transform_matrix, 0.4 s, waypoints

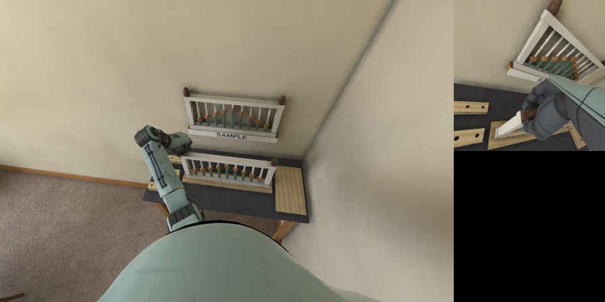R 704 124 1053, 1 0 -100, 65 -76 0, 19, tips 13 37 148, 32 73 149, 7 77 149, -14 49 70. Base. Head -9 53. Camera 105 -10 1803, 60 -10 -79, -16 -99 0
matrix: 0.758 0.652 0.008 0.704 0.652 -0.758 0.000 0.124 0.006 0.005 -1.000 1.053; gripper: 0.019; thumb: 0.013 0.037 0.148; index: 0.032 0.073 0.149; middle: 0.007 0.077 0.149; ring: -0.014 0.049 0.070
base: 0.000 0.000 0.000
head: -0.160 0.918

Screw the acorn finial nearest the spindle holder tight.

matrix: 0.869 0.494 -0.003 0.702 0.494 -0.869 0.002 0.122 -0.002 -0.003 -1.000 1.054; gripper: 0.004; thumb: 0.028 0.068 0.137; index: 0.029 0.061 0.145; middle: 0.007 0.063 0.143; ring: -0.014 0.050 0.069
head: -0.159 0.918
